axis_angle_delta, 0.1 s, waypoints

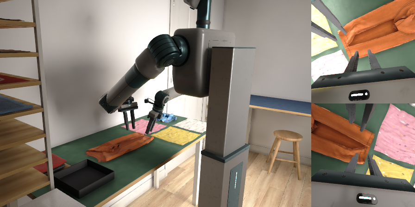R 473 -65 839, 37 5 -93, 33 -94 8, 38. L 571 10 852, -20 -1 -98, 12 99 -3, 36. Base. Camera -621 980 1396, 68 -69 -24, -71 -71 2

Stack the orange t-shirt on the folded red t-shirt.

right position: -0.7 -0.1 -0.6; rotation: 0.35 -0.13 -0.93 13.1; gripper: 3.5
left position: 0.7 -5.8 -1.6; rotation: 0.15 0.19 0.97 12.8; gripper: 3.6
